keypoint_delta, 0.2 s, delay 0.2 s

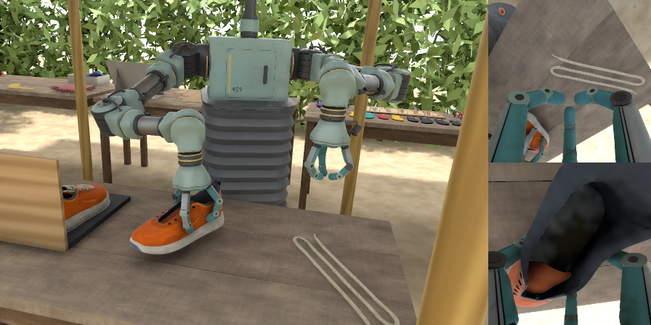R -104 467 909, 8 99 -8, 71 -12 -70, 82, tips 0 -67 145, 30 21 139, -35 25 146. L 217 342 924, 0 100 0, 88 0 -47, 16, tips 0 16 133, 14 -8 133, -15 -8 133. Base. Camera 535, 1 32 95, 100 -5 0

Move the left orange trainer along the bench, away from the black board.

R560500572502501464523500557t501523501i487485494m514481494 L500500500500500500500500500t500500500i500500499m500500500 B500500500
